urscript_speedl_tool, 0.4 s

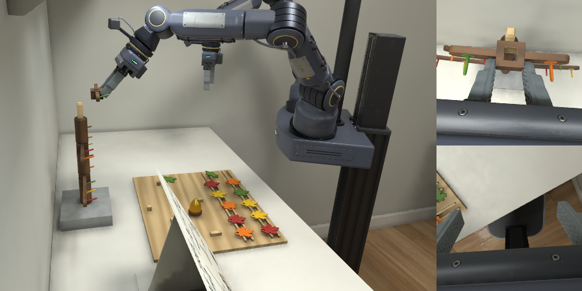R -16 305 1449, 0 100 0, 12 0 99, 110. L -275 241 980, -61 77 -20, -32 0 95, 31. Base. Camera 591, 2 36 93, 100 -6 0

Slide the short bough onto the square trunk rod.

speedl(in_tool([0.001, 0.000, 0.000, 0.00, 0.00, 0.00]), a=5) # right
rq_move(0) # right
speedl(in_tool([0.073, -0.005, 0.070, 0.00, 0.00, 0.00]), a=5) # left
rq_move(204) # left
set_base([0.000, 0.000, 0.000])
